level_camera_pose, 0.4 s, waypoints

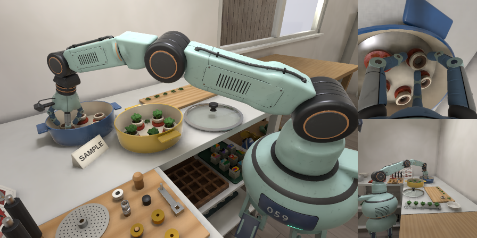R -443 356 637, -35 93 11, -43 -26 86, 49, tips 0 -33 147, 29 16 147, -28 16 147. Base. Camera 395, -2 48 88, 100 4 0
R389589409465593511457474586049t500500500i500500500m500500500 B500500500

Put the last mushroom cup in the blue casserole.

R392581411465593511458474587051m499501500
